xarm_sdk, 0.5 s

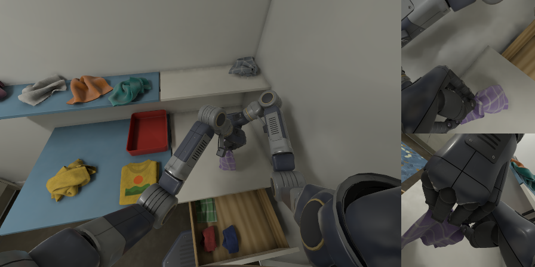R 511 -213 980, 5 14 -99, 9 99 14, 0, tips 22 51 120, 22 62 127, 4 43 120, -12 48 121, -27 50 109. L 435 -206 996, 18 7 -98, 13 99 9, 0, tips 16 -37 123, 18 -51 126, 5 -45 125, -12 -47 122, -27 -49 109. Base. Head -10 52. Camera 113 -20 1549, 60 -10 -79, -17 -98 0
right.set_servo_cartesian([510.9, -213.2, 980.0, 172.0, 2.1, 174.3])
right.set_gripper_position(0)
right.move_thumb(21.8, 50.8, 120.3)
right.move_index(22.3, 62.0, 126.7)
right.move_middle(4.3, 42.7, 119.8)
right.move_ring(-12.4, 48.5, 121.5)
right.move_little(-27.3, 50.0, 109.3)
left.set_servo_cartesian([434.8, -206.1, 996.2, 174.7, 9.9, 171.7])
left.set_gripper_position(0)
left.move_thumb(15.7, -37.1, 123.0)
left.move_index(17.9, -50.9, 125.5)
left.move_middle(4.8, -45.0, 124.6)
left.move_ring(-12.4, -46.6, 121.9)
left.move_little(-27.1, -49.3, 109.5)
base.move(0.0, 0.0, 0.0)
head.move(-10.0, 51.9)

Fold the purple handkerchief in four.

right.set_servo_cartesian([517.6, -225.1, 977.3, 171.9, 1.9, 173.6])
right.move_thumb(20.3, 76.8, 103.1)
right.move_index(19.4, 33.8, 114.5)
right.move_middle(4.4, 42.4, 119.6)
right.move_ring(-12.4, 48.9, 121.5)
right.move_little(-27.2, 50.0, 109.3)
left.set_servo_cartesian([441.3, -216.2, 996.4, 176.1, 9.8, 173.1])
left.move_thumb(17.2, -52.3, 117.2)
left.move_index(19.6, -35.9, 119.5)
left.move_middle(4.7, -41.1, 122.0)
left.move_ring(-12.4, -47.1, 121.6)
left.move_little(-27.1, -49.2, 109.5)
base.move(-0.1, 0.0, 0.0)
